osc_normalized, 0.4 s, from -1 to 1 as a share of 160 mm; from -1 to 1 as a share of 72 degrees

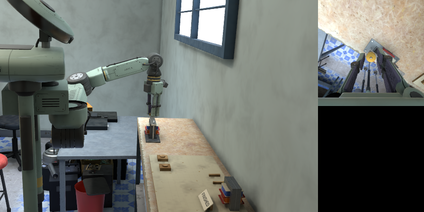R 624 353 109, 0 0 -100, 43 -90 0, 32. Base. Camera 201 -1258 531, 27 94 -23, 96 -26 5

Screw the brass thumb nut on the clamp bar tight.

[-0.002, 0.001, -0.003, 0.000, 0.001, 0.614, 0.47, 0.000, 0.000, 0.000]
